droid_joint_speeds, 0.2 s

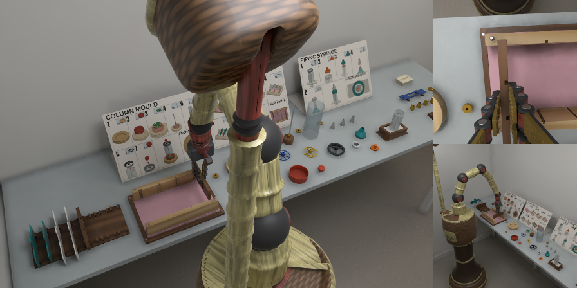R joints 30 21 42 93 2 24 -7, 475 -255 128, 1 1 -100, 42 91 1, 11. Torso joints 423. Base. Camera -242 515 1317, 46 -55 -69, -77 -64 0

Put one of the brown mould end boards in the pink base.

[0.00, 0.02, 0.01, -0.01, 0.00, -0.02, 0.00, 1.00, 0.000, 0.000, 0.000, 0.00]
